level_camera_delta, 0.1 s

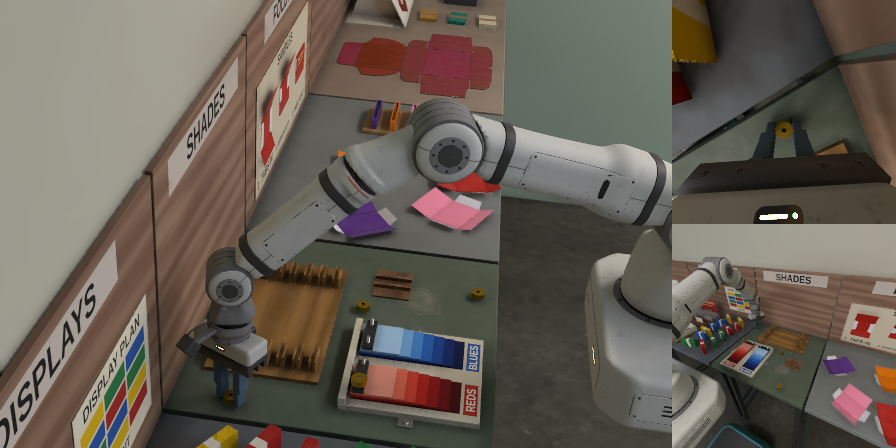R -112 1051 1231, 0 100 0, -82 0 57, 23. Base. Camera 1067, 3 51 86, 100 -5 0

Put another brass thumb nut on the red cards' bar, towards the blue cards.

R501498500500499500477 B500500500
